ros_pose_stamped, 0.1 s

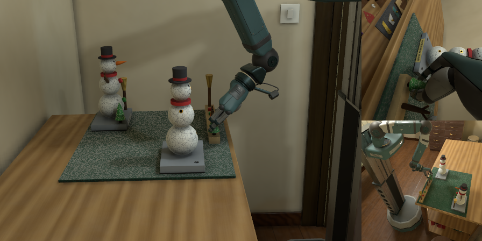R 394 138 58, 51 -27 -82, 46 89 0, 12, tips 15 28 125, 15 66 126, 6 44 74. Base. Camera 467 1360 517, 2 -94 -34, -100 -1 -3
pose: {position: {x: 0.3940, y: 0.1382, z: 0.0579}, orientation: {x: 0.228, y: 0.925, z: -0.072, w: 0.294}}
gripper: {position: 0.0120}
thumb: {thumb_x: 0.0154, thumb_y: 0.0275, thumb_z: 0.1246}
index: {index_x: 0.0154, index_y: 0.0656, index_z: 0.1260}
middle: {middle_x: 0.0062, middle_y: 0.0435, middle_z: 0.0739}
base: {forward: 0.0000, left: 0.0000, turn_left: 0.000}

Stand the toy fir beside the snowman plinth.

gripper: {position: 0.0000}
thumb: {thumb_x: 0.0154, thumb_y: 0.0285, thumb_z: 0.1236}
index: {index_x: 0.0154, index_y: 0.0626, index_z: 0.1250}
middle: {middle_x: 0.0061, middle_y: 0.0435, middle_z: 0.0740}
